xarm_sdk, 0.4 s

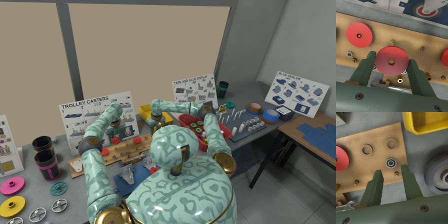R 618 -223 72, 1 0 -100, -2 -100 0, 31. L 648 27 92, -1 0 -100, -1 -100 0, 53. Base. Camera -184 315 926, 64 -50 -58, -55 -83 10
right.set_servo_cartesian([618.3, -223.1, 71.7, 179.8, -0.4, -0.9])
right.set_gripper_position(238)
left.set_servo_cartesian([648.3, 27.3, 92.2, -179.9, 0.6, -0.6])
left.set_gripper_position(408)
base.move(0.0, 0.0, 0.0)

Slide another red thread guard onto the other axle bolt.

right.set_servo_cartesian([618.3, -222.6, 72.0, 179.8, -0.4, -0.9])
left.set_servo_cartesian([556.8, 34.7, 111.5, -179.9, 1.0, -0.5])
left.set_gripper_position(332)
base.move(0.0, -0.2, 0.0)
